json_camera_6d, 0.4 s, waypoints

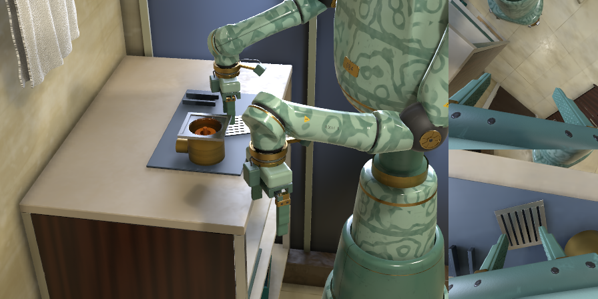R 13 -93 1974, 4 84 55, 16 54 -83, 54. L 86 117 1431, 4 84 55, 36 50 -79, 110. Base. Camera 1048, -4 -84 -55
{"right": {"position": [0.013, -0.093, 1.974], "rotation": [0.986, -0.122, 0.116, 0.164, 0.535, -0.829], "gripper": 0.054}, "left": {"position": [0.086, 0.117, 1.431], "rotation": [0.934, -0.227, 0.277, 0.355, 0.500, -0.790], "gripper": 0.110}, "base": [0.000, 0.000, 0.000]}

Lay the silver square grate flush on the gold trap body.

{"right": {"position": [0.014, -0.089, 1.976], "rotation": [0.985, -0.123, 0.120, 0.168, 0.536, -0.827], "gripper": 0.094}, "left": {"position": [0.086, 0.117, 1.431], "rotation": [0.934, -0.226, 0.277, 0.355, 0.500, -0.790], "gripper": 0.110}, "base": [0.000, 0.000, 0.000]}
